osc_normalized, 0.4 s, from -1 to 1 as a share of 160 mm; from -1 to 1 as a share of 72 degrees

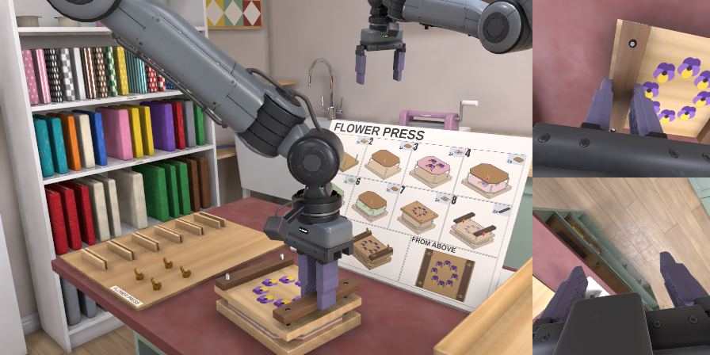R 662 -126 1199, 16 -3 -99, -2 -100 3, 94. L 97 264 933, 0 0 -100, 93 38 0, 25. Base. Camera -509 491 1286, 94 -24 -26, -26 -96 -4

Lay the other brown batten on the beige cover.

[0.000, 0.000, 0.000, 0.000, 0.000, 0.000, -1.00, -0.001, 0.000, -0.058, 0.000, 0.000, 0.000, 1.00, 0.000, 0.000, 0.000]
